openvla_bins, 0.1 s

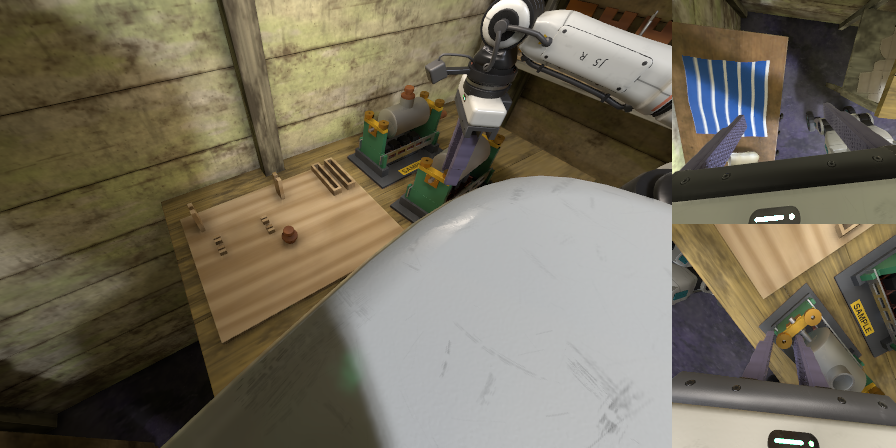R 234 -106 567, 0 64 77, 15 -76 64, 33. L -561 218 124, 0 64 77, 69 -55 46, 128. Base. Head -46 50. Camera 530, 0 -64 -77

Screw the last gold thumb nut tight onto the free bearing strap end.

129 128 128 128 101 96 67 128 128 128 128 128 128 255 128 128 128 128 128
